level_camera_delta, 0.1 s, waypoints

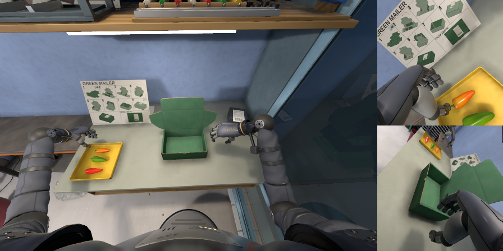R 162 539 351, -5 98 19, -97 -9 21, 50, tips 15 14 124, 21 79 125, 4 80 125, -13 80 122, -27 82 109. L -542 594 384, 0 100 0, -4 0 -100, 45, tips 15 -17 124, 21 -77 125, 4 -77 125, -13 -77 121, -27 -80 109. Base. Head 0 50. Camera 703, 0 77 64, 100 0 0

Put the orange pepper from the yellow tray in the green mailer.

R500500500500500500499t500500500i500500500m500500500r500500500l500499500 L500520500500501500501t500500500i500500500m500500500r500500500l500500500 B501500500 E501499
